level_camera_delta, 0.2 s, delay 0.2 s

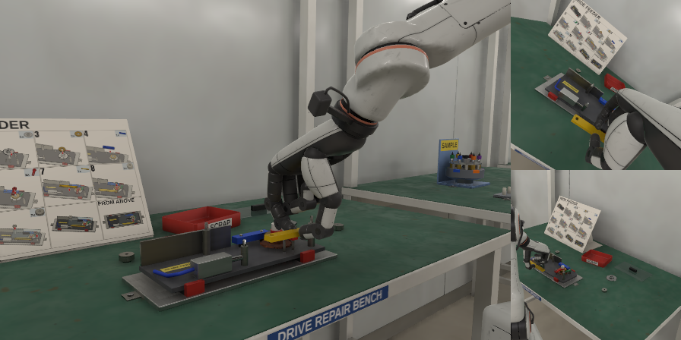R 68 180 625, -1 100 1, -62 -1 78, 1, tips 24 49 154, 26 80 157, 9 63 90, -14 60 80, -31 59 72. Camera 259, 0 12 99, 100 0 0

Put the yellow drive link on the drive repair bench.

R509556483499500499499t502513494i503486492m500500500r500502499l501500500
